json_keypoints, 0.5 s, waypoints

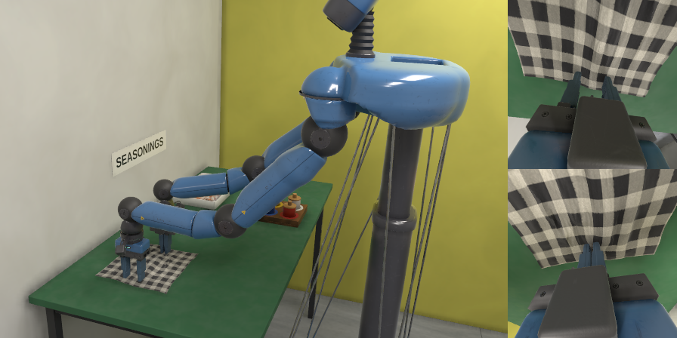R 630 7 814, 0 0 -100, 100 -2 0, 5. L 634 212 824, 0 0 -100, -100 2 0, 42. Base. Camera -71 1340 1614, 27 -91 -31, -96 -29 4
{"right": {"points": [629.8, 7.3, 933.6, 617.2, 7.5, 813.6, 642.7, 7.1, 813.6]}, "left": {"points": [634.6, 212.1, 944.3, 603.6, 212.6, 824.3, 665.4, 211.6, 824.2]}, "base": [0.0, 0.0, 0.000]}

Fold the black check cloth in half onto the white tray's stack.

{"right": {"points": [629.9, 6.4, 930.3, 618.0, 6.4, 810.3, 642.0, 6.0, 810.3]}, "left": {"points": [636.3, 216.3, 934.9, 604.0, 217.0, 815.0, 667.9, 215.9, 814.8]}, "base": [0.0, -0.2, 0.000]}
